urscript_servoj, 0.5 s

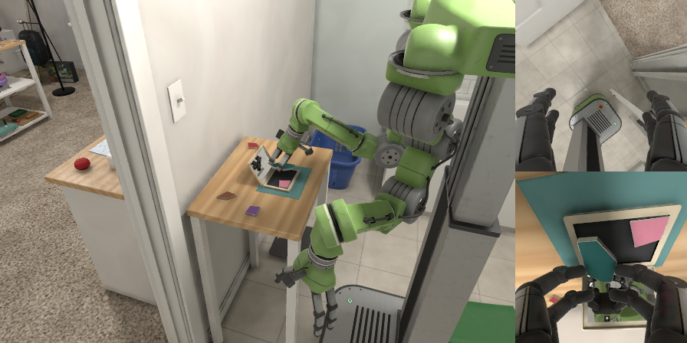R joints -10 -10 17 114 35 -121 -36, 484 -154 890, 40 -4 -92, 9 100 0, 36, tips 18 -27 131, 18 25 131, -18 18 129, -18 -18 129. L joints 64 -50 66 101 134 143 -153, 237 421 927, 20 3 -98, 79 -60 14, 126, tips 18 74 147, 18 -74 147, -18 -74 147, -18 74 147. Torso joints 738. Base. Camera 130 934 1644, 31 -76 -57, -94 -35 -3
servoj([-0.1722, -0.1744, 0.2949, 1.9853, 0.6144, -2.1048, -0.6221]) # right
rq_move(183) # right
set_thumb([0.018, -0.027, 0.131]) # right
set_index([0.018, 0.025, 0.131]) # right
set_middle([-0.018, 0.018, 0.129]) # right
set_ring([-0.018, -0.018, 0.129]) # right
servoj([1.1159, -0.8663, 1.1481, 1.7700, 2.3367, 2.4988, -2.6642]) # left
rq_move(0) # left
set_thumb([0.018, 0.074, 0.147]) # left
set_index([0.018, -0.074, 0.147]) # left
set_middle([-0.018, -0.074, 0.147]) # left
set_ring([-0.018, 0.074, 0.147]) # left
set_torso([0.738])
set_base([0.000, 0.000, 0.0000])

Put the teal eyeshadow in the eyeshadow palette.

servoj([-0.1528, -0.2267, 0.3219, 1.9595, 0.5802, -2.0247, -0.6822]) # right
rq_move(212) # right
set_thumb([0.018, -0.022, 0.129]) # right
set_index([0.018, 0.018, 0.129]) # right
set_middle([-0.018, 0.019, 0.128]) # right
set_ring([-0.018, -0.019, 0.130]) # right
